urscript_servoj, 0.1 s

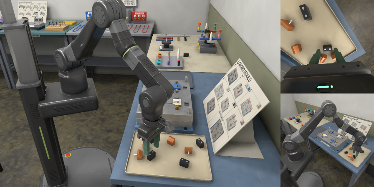R joints 58 60 65 0 55 0, 326 -557 54, 0 0 -100, -85 -52 0, 47. Torso joints 505. Base. Camera 104 -1207 687, 23 84 -49, 96 -28 -2
servoj([1.0180, 1.0407, 1.1367, -0.0011, 0.9682, 0.0054])
rq_move(147)
set_torso([0.505])
set_base([0.000, 0.000, 0.0000])

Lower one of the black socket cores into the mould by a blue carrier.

servoj([1.0179, 1.0455, 1.1365, -0.0011, 0.9636, 0.0057])
set_base([0.000, 0.000, 0.0001])
